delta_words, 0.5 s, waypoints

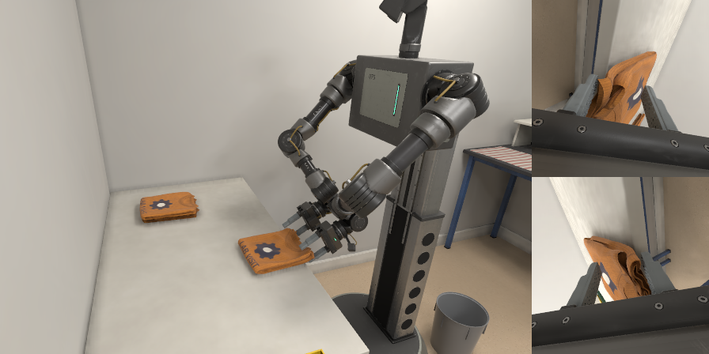R 109 700 1120, -81 50 -30, 47 87 17, 56. L 162 700 976, -82 50 -29, -47 -87 -17, 61. Base. Camera 730, 1 39 92, 100 -2 0

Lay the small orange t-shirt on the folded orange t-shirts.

R left 2 up 3 cw 1 close 11 L left 2 up 4 near 1 tipaway 0 close 18 B499500500
